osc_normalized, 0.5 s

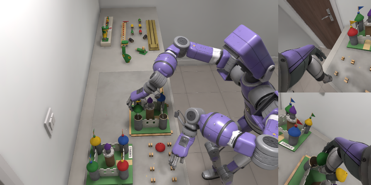R 641 -124 1009, -1 1 -100, 96 -26 -1, 49, tips 15 14 124, 24 77 126, 7 78 125, -10 42 57. L 540 221 1019, 0 0 -100, -70 -71 0, 63, tips 15 -8 125, 24 -86 126, 6 -86 125, -10 -40 66. Base. Camera 820 735 1976, -15 -70 -69, -97 23 -2

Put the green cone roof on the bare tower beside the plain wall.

[0.022, 0.082, -0.157, -0.003, -0.005, 0.009, 0.29, 0.000, 0.000, 0.000, 0.000, 0.000, 0.000, 0.000, 0.000, 0.000, 0.000, 0.000, 0.000, 0.000, 0.000, 0.000, 0.000, 0.000, 0.000, -0.32, 0.000, 0.000, 0.000, 0.000, 0.000, 0.000, 0.000, 0.000, 0.000, 0.000, 0.000, 0.000, 0.000, 0.000, 0.000]
